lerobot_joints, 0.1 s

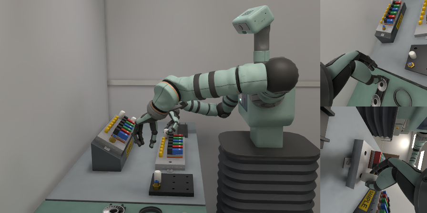R joints 11 42 -4 106 124 -93 -94, 416 -222 58, 58 43 -69, -57 82 3, 19, tips 13 23 104, 17 55 105, 3 55 105. L joints 90 104 -93 107 128 -49 -5, 452 398 218, 0 0 -100, -86 51 0, 25, tips 13 -21 105, 18 -58 105, 3 -58 105. Torso joints 310. Base. Camera 344 1320 549, 7 -97 -22, -100 -7 0
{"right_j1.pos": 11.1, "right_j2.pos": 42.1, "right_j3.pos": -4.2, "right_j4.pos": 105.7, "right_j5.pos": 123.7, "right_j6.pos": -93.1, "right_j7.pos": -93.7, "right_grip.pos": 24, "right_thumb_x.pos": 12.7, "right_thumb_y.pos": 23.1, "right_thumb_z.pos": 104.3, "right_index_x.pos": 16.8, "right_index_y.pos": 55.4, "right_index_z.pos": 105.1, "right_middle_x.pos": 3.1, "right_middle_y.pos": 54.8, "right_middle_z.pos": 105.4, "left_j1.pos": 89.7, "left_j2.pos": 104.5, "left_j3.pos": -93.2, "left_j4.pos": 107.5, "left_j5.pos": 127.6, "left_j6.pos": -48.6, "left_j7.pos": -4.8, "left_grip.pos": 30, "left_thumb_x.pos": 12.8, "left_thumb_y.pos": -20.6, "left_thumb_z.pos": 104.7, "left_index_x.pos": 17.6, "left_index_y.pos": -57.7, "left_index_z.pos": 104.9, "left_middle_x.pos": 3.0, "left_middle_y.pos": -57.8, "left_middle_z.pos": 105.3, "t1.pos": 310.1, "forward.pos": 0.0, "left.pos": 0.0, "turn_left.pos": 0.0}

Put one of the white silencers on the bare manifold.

{"right_j1.pos": 11.0, "right_j2.pos": 41.9, "right_j3.pos": -4.3, "right_j4.pos": 105.3, "right_j5.pos": 123.5, "right_j6.pos": -93.1, "right_j7.pos": -94.2, "right_grip.pos": 6, "right_thumb_x.pos": 14.0, "right_thumb_y.pos": 42.0, "right_thumb_z.pos": 98.3, "right_index_x.pos": 16.5, "right_index_y.pos": 43.9, "right_index_z.pos": 101.7, "right_middle_x.pos": 3.7, "right_middle_y.pos": 47.9, "right_middle_z.pos": 103.0, "left_j1.pos": 89.7, "left_j2.pos": 104.4, "left_j3.pos": -93.2, "left_j4.pos": 107.4, "left_j5.pos": 127.6, "left_j6.pos": -48.6, "left_j7.pos": -4.7, "left_grip.pos": 31, "left_thumb_x.pos": 13.1, "left_thumb_y.pos": -20.5, "left_thumb_z.pos": 103.9, "left_index_x.pos": 17.6, "left_index_y.pos": -57.6, "left_index_z.pos": 104.9, "left_middle_x.pos": 3.0, "left_middle_y.pos": -58.6, "left_middle_z.pos": 105.3, "t1.pos": 310.1, "forward.pos": 0.0, "left.pos": -0.1, "turn_left.pos": 0.0}
